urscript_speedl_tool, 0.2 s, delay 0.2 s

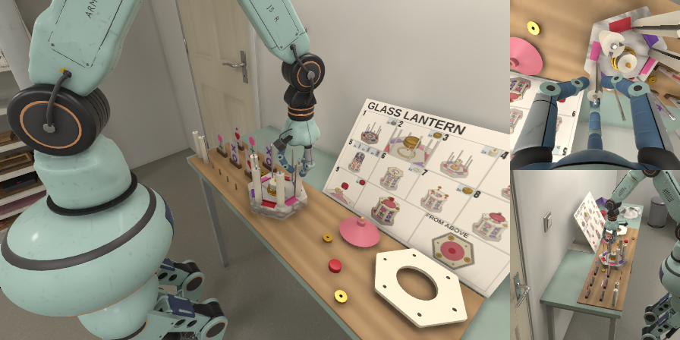R 91 379 529, 0 100 0, -36 0 93, 21, tips 0 -19 146, 17 9 146, -16 9 146. Base. Camera 513, -4 58 81, 100 7 0

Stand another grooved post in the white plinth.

speedl(in_tool([0.000, 0.000, -0.039, 0.00, 0.00, 0.00]), a=5)
rq_move(204)
set_thumb([0.000, -0.006, 0.000])
set_index([0.006, 0.005, 0.000])
set_middle([-0.011, 0.003, 0.000])
set_base([0.000, 0.000, 0.00])
